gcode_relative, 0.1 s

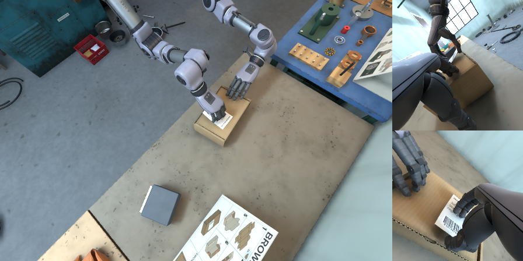R 628 -208 97, 2 0 -100, 99 17 2, 48, tips 15 12 123, 23 75 125, 5 74 125, -13 72 121, -34 73 110. L 620 -43 62, 4 -40 -91, -6 91 -40, 96, tips 15 12 123, 26 -105 124, 5 -107 125, -16 -106 122, -40 -102 103. Base. Camera 843 -496 802, -28 22 -93, 72 69 -5

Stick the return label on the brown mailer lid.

T1 G91 G1 X-2.0 Y-0.5 Z-0.3 A-0.6 B2.5 C0.0 S63.9
T1 M100 (thumb) 0.1 -1.2 0.7
T2 G91 G1 X0.0 Y0.0 Z0.0 A0.0 B0.0 C0.0 S88.0
